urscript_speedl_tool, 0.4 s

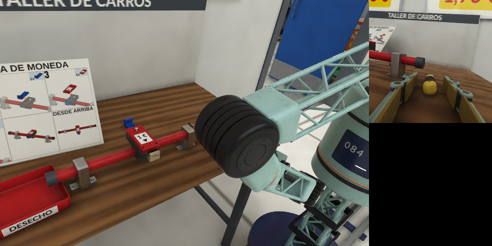R 211 579 781, -72 4 69, 69 0 72, 75. Base. Camera 1420, 7 55 83, 99 -12 0

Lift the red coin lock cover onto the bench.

speedl(in_tool([0.037, -0.004, -0.004, -0.02, -0.02, 0.02]), a=5)
rq_move(146)
set_base([0.000, 0.000, 0.000])
